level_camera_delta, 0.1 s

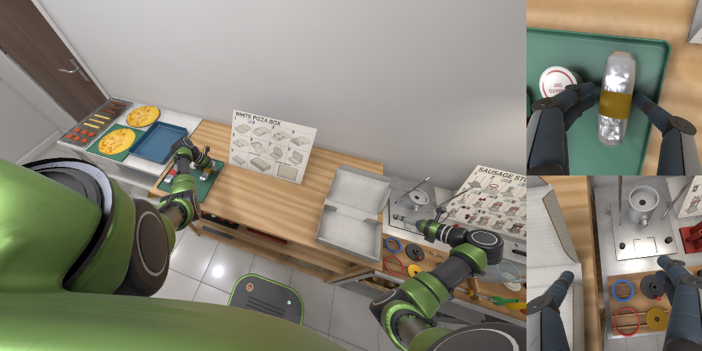R 620 774 277, 20 83 52, 93 0 -36, 117, tips 0 -67 145, 12 67 147, -12 66 147. L -304 870 609, -8 96 27, 95 16 -27, 54, tips 0 36 145, 12 -35 147, -12 -35 147. Base. Camera 1737, 0 84 55, 100 0 0

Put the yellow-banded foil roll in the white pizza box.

R500500500500500500499t500500500i500500500m500500500 L500502500500500500483t500488501i500512500m500512500 B500500500
